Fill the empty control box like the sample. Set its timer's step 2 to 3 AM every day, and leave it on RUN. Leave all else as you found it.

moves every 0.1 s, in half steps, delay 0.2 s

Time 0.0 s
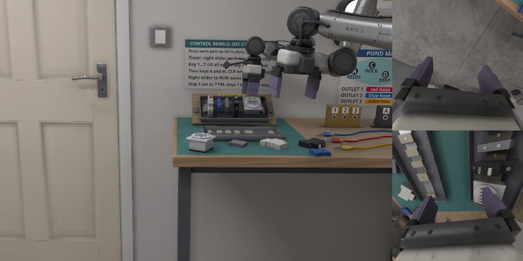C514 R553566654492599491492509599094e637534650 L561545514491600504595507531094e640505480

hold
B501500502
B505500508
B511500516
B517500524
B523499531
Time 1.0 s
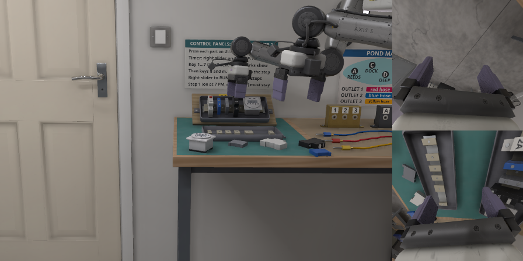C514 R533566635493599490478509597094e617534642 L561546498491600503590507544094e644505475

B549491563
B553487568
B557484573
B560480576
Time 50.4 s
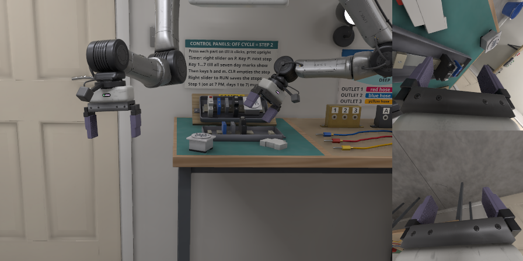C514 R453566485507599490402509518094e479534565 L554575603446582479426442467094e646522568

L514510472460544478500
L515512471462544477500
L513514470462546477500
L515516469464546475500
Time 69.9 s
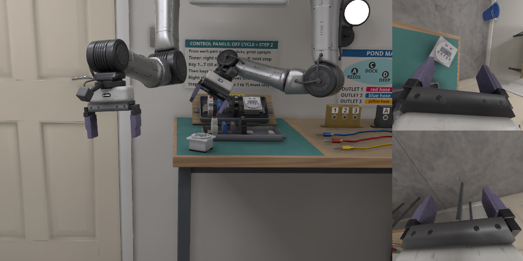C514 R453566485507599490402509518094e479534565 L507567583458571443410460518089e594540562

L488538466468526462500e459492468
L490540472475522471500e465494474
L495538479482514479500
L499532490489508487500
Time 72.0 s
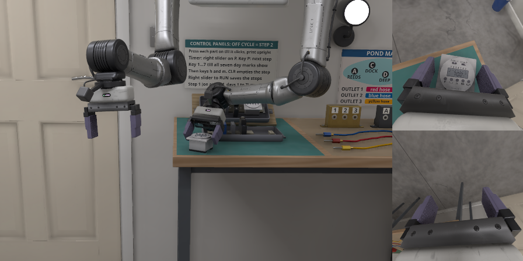C514 R453566485507599490402509518094e479534565 L504590574465565432411500545089e583539558

L501500497500500500460
L499500498500500500460
L500500500500500500460
L500500500500500500460
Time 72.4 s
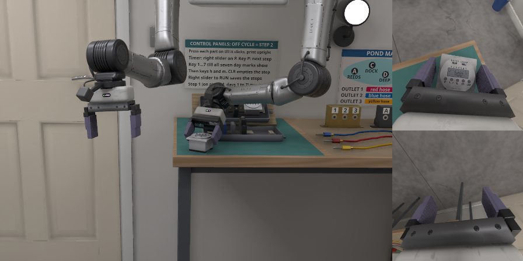C514 R453566485507599490402509518094e479534565 L504590574465565432411500545075e583539558

L500500500500500500490
L500500500500500500490
L500500500500500500490
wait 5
L500492500
L501484502503498501500
L506474506509492507500
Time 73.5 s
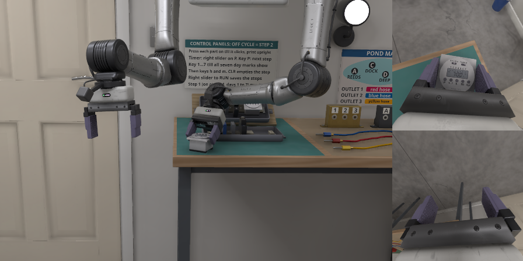C514 R453566485507599490402509518094e479534565 L504590574465565432411500545072e584539558

L512466511517486513500
L519464517528478520500
L524466521536470525500e543502513
L528468526540464529500e547502520
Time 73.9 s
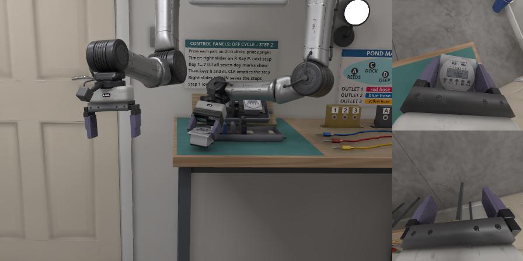C514 R453566485507599490402509518094e479534565 L506584576466569436408490538072e589540559

L528470526541460528500
L529476528545458525500
L531480527545458525500
L531482527543456521500
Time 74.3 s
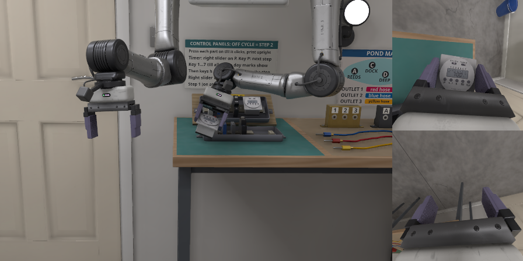C514 R453566485507599490402509518094e478534565 L512577581467580450407464504072e600540564

L531482527545454518500
L529482528544454516500
L531484527543452513500
L531486527543452508500
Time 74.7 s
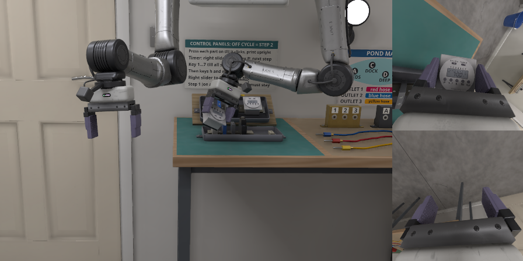C514 R453566485507599490402509518094e478534565 L519573587468589468420456460072e611539574

L529486528542450506500e538488542
L529488528542450505500
L531490527543450502500
L531490529542448498500
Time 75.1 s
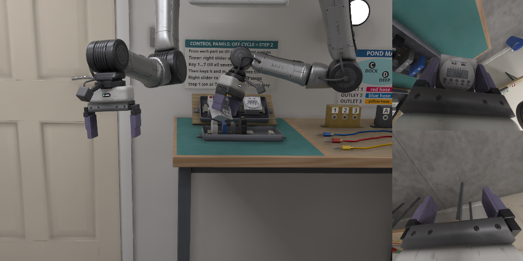C514 R453566485507599490402509518094e478533565 L525570593470595487445472422072e619536583

L531490529540448494500
L531492527540448493500
L530494526539448491500
L531494527540450486500
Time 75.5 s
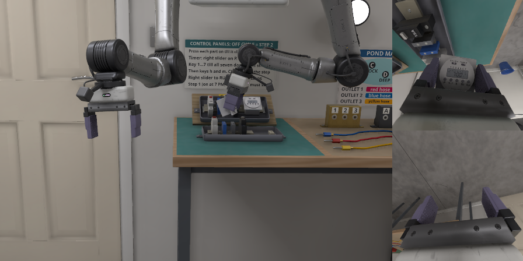C514 R453566485507599490402509518094e478533565 L532568599474596506480501402072e626532595

L531496529538450482500
L531496527538450481500
L531498527536450477500
L531498527536452475500
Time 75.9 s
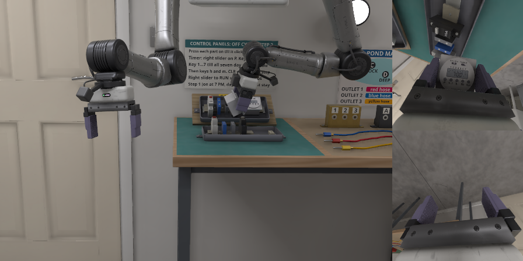C514 R453566485507599490402509518094e478533565 L539568605479594526520530407072e630527605

L531500529534452471500
L531502527534452469500
L531502527533454467500
L530504526532456464500
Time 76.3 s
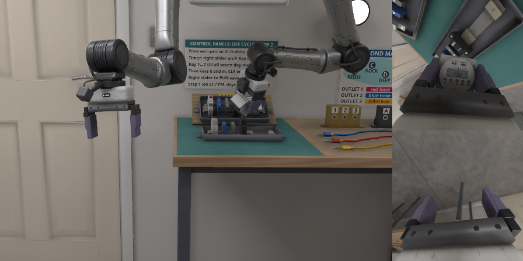C514 R453566485507599490402509518094e478533565 L546567611485589544559544432072e631522616

L531506527530458460500
L531508527530460458500
L533510527530460458500
L529516524528464459500
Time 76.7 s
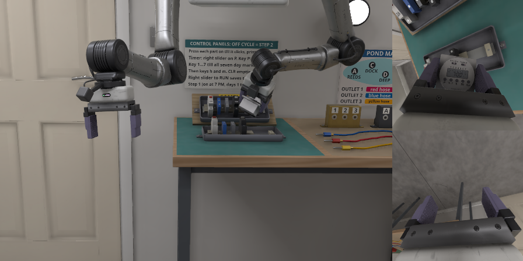C514 R453566485507599490402509518094e478533565 L553569617492580560588534467072e628517626

L527522522524468460500
L521530518518474466500
L515536512513482476500
L508540506506490487500
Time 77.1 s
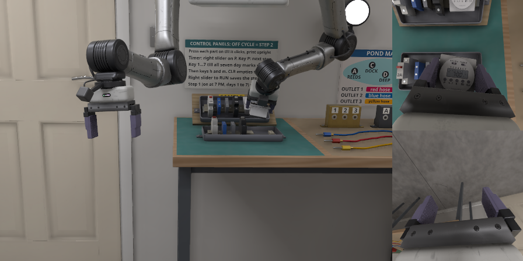C514 R453566485507599490402509518094e478533565 L559573622497568573600509496072e624515632

L503540501502496495500
L502532499
L499522498
L499512498
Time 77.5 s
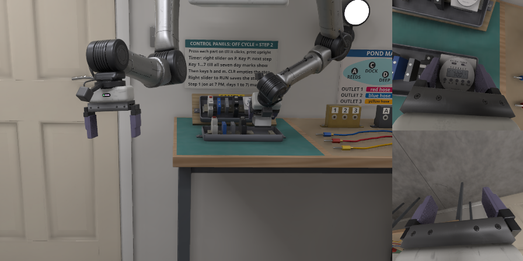C514 R453566485507599490402509518094e479533565 L561581623498565576600500503072e622517631

L500506500
hold
hold
hold
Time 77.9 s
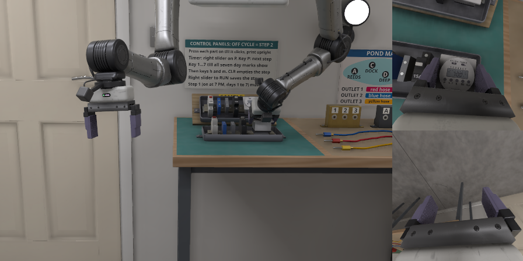C514 R453566485507599490402509518094e479533565 L561584623497565576600500503072e621517630

L498502501
L498506501
L500510500
L500512500
L500514500
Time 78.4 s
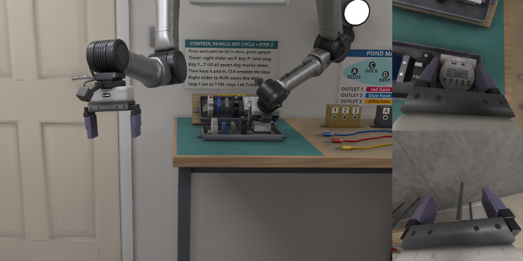C514 R453566485507599490402509518094e479533565 L560585623498565576600500503072e621517630

L499514498
L499514498
L501512497
L501510497498500501500
